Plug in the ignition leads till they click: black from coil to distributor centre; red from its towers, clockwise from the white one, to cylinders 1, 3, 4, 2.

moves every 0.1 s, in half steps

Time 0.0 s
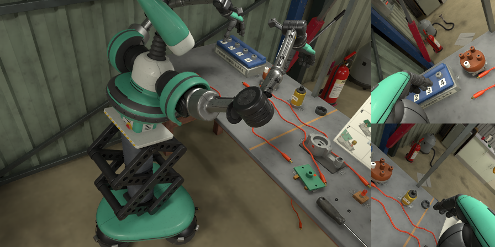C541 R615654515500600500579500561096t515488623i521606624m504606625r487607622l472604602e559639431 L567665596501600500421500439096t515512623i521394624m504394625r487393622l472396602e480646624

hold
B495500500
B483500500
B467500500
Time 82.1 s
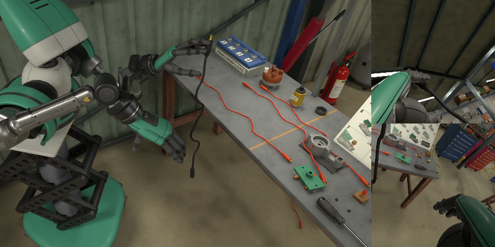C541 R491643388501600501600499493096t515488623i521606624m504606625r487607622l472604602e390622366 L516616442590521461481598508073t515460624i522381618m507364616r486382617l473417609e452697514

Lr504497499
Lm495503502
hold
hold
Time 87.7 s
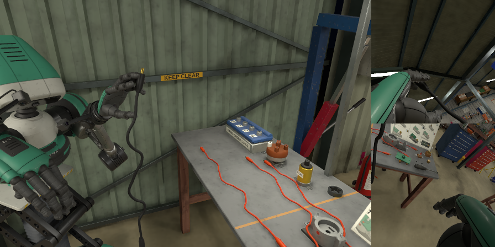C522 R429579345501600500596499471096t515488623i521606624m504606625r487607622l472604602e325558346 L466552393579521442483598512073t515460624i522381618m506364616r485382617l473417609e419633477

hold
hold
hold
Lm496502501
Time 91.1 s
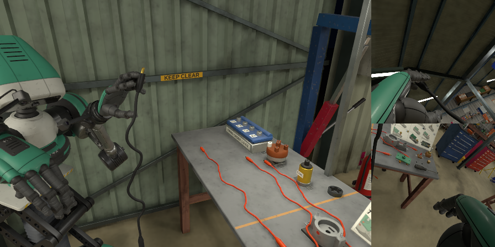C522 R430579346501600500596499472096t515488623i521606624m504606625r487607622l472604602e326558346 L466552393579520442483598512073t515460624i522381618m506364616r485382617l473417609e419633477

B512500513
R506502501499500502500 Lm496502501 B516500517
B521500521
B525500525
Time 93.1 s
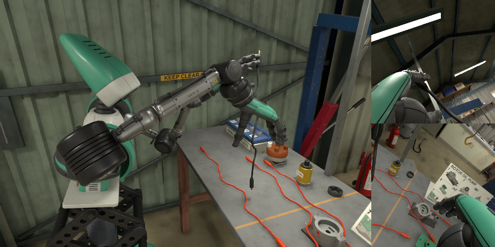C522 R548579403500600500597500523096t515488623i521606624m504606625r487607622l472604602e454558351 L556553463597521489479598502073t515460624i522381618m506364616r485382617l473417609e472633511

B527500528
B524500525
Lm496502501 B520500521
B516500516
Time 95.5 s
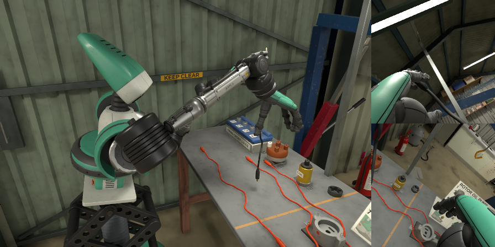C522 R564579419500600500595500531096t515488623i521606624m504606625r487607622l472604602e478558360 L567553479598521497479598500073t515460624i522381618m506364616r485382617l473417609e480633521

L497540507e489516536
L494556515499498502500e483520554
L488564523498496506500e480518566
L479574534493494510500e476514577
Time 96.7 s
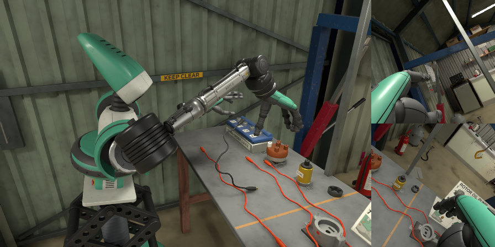C522 R564579419500600500595500531096t515488623i521606624m504606625r487607622l472604602e478558360 L548598509583555511450581470070t515460624i522381618m503370619r489379615l473417609e461646552

L463564571479478533500r503502501
L466564573479478533500
L470562570481478533500
L471560568481478533500
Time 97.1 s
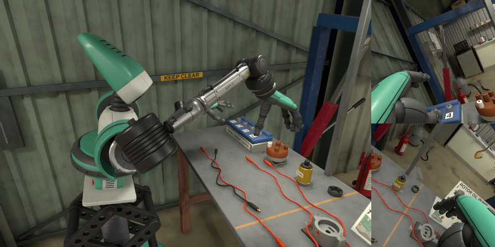C522 R564579419500600500595500531096t515488623i521606624m504606625r487607622l472604602e478558360 L541612524565575512439562451069t515461624i522381618m502371620r491381617l473417609e454651553

L474560565479478533500
L479560563479478533500
L482558562481478533500e490504502
L485558561481480533500
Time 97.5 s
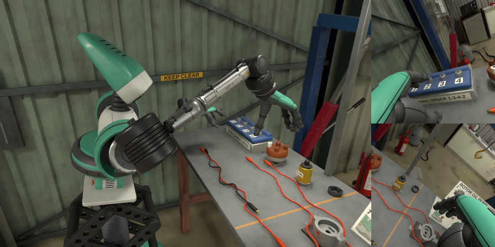C522 R564579419500600500595500531096t515488623i521606624m504606625r487607622l472604602e478558360 L535626538544589508436538433070t515461624i522381618m502371620r491381617l473417609e451654552

L486560562479480533500
L490562559479478533500
L492560558481478533500
L496560555482478531500
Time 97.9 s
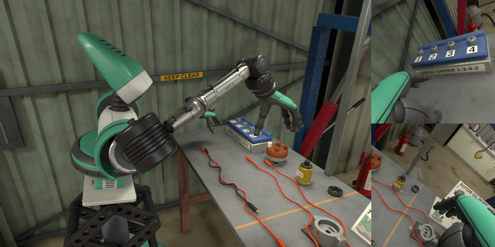C522 R564579419500600500595500531096t515488623i521606624m504606625r487607622l472604602e478558360 L533640550521598499441512420070t515461624i522381618m502371620r491381617l473417609e450654552

L499562554482478531500
L500560550481480529500e510492507
L504558545484484528500e501466557
L503554543485484524500e496450581
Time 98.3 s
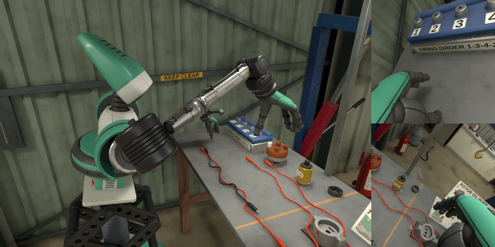C522 R564579419500600500595500531096t515488623i521606624m504606625r487607622l472604602e478558360 L533653560500599487453489413070t515461624i522381618m502371620r491381617l473417609e451651556

L501546542487484520500e498458560
L500540530491488516500e497476532
L498534519494494508500e493492517
L498528514
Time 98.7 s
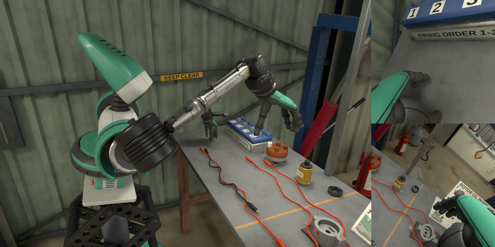C522 R564579419500600500595500531096t515488623i521606624m504606625r487607622l472604602e478558360 L532661565492598480461479411070t515461624i522381618m502371620r491381617l473417609e451645565

L495524511
L497514507
hold
hold
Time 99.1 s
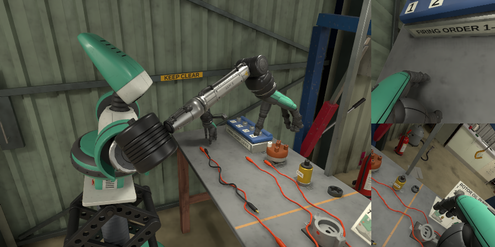C522 R564579419500600500595500531096t515488623i521606624m504606625r487607622l472604602e478558360 L532664567492598481461479411070t515461624i522381618m502371620r491381617l473417609e448646565

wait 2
Lm500498499r499503502
Lm502492495r497509504
Lm502492495r496509504
Lm502492495r497509503
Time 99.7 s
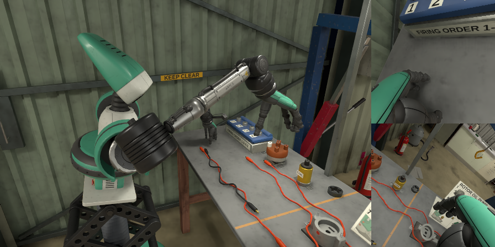C522 R564579419500600500595500531096t515488623i521606624m504606625r487607622l472604602e478558360 L532664567492598481460479411073t515461624i522381618m504364616r488389620l473417609e448646565

Lm500492494r499508502
Lm500492494r500507502
Lm500493494r500505501
Lm500495496r500504500
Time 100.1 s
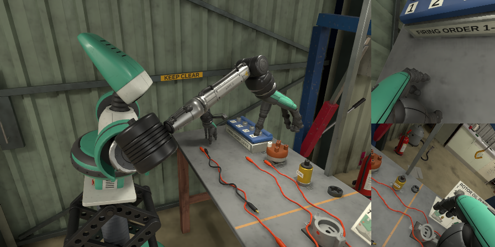C522 R564579419500600500595500531096t515488623i521606624m504606625r487607622l472604602e478558360 L532664567492598481460479411078t515461624i522381618m504355609r487398623l473417609e448646565

Lm500496497
Lm500497498r500503500
Lm500497497r500503500
Lm500497497r500503500
Lm500497497
Lt499505501i500502501m500501501r500502500
Lt499521503i501506503m501512511r500519497l501507500
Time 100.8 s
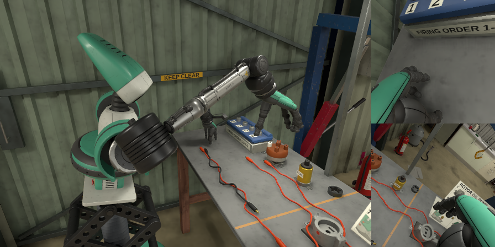C522 R564579419500600500595500531096t515488623i521606624m504606625r487607622l472604602e478558360 L532664567492598481460479411082t515462625i522382619m504348603r487404622l473417609e448646565

Lt500538502i501510505m502525518r501546481l504529493
Lt501542498i501510505m502537518r502551456l506543472
Lt501531495m501533511r503531451l504532458
Lr501510470l501513463
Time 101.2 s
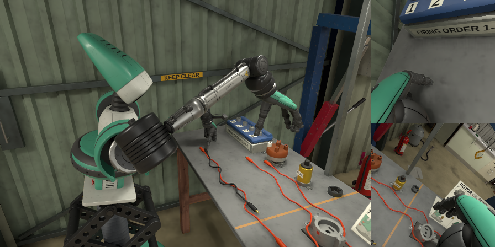C522 R564579419500600500595500531096t515488623i521606624m504606625r487607622l472604602e478558360 L532664567492598481460479411096t515506625i523393624m506386624r489459580l478461581e448646565

Ll500500480
Lr500500498l500499493
Lr500499496l500499497
Ll501500498
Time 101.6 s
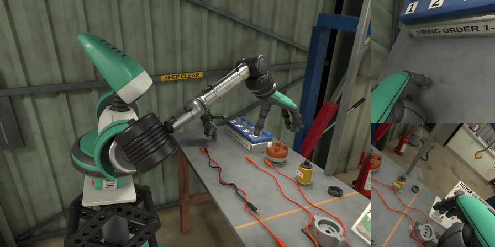C522 R564579419500600500595500531096t515488623i521606624m504606625r487607622l472604602e478558360 L532664567492598481460479411096t515512623i523394624m506394625r490460569l478461561e448646565

Lr500500498
Lr500500499
hold
Ri501500500r500495501
Rm501500500r500472499l501485506
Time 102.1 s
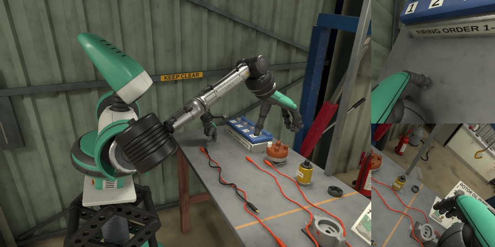C522 R564579419500600500595500531096t515488623i522605624m504606625r487603622l472604603e478558360 L532664567492598481460479411096t515512623i523394624m506394625r490460567l479461559e448646565

Ri502500500m502500500r501440477l505454502
Rr502443452l507438477
Rr505469449l506455454
Rr502494470l504484459
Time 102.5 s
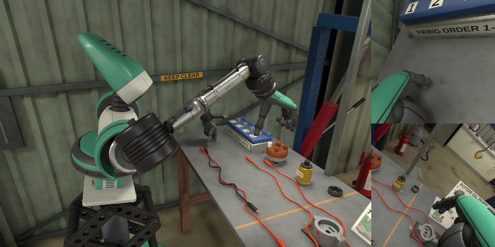C522 R564579419500600500595500531096t515488623i523606624m506606625r490540572l478537572e478558360 L532664567492598481460479411096t515512623i523394624m506394625r490460567l479461559e448646565

Rr500500493
Rr500500498l501500497
Rr500500498l501500498
hold
hold
Rr500500499
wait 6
R499502497
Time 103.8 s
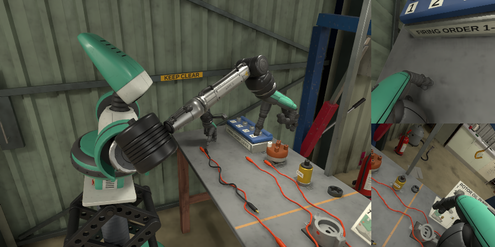C522 R564579419500600500595500531096t515488623i523606624m506606625r490540566l479539560e478558360 L532664567492598481460479411096t515512623i523394624m506394625r490460567l479461559e448646565

R500512489500502500500
R504530476499504502500
R508552462497506503500
R506574455497506503500
